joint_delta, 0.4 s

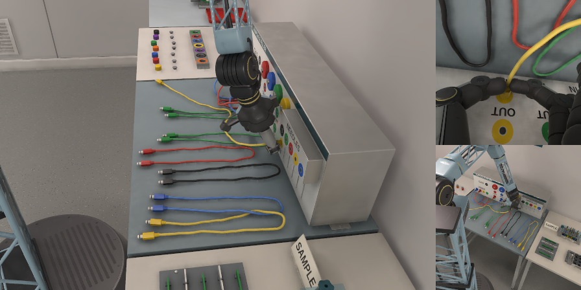R joints 18 77 -23 98 -50 -30 -39, 646 -394 895, 39 -12 -91, 31 95 0, 2, tips 0 -15 157, 30 110 168, 0 11 159, -30 111 168. Torso joints 857. Camera 35 -1026 1566, 44 65 -62, 84 -54 3

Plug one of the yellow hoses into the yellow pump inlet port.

R499501496502506487490498t500504499i500487508m500492497r500489506
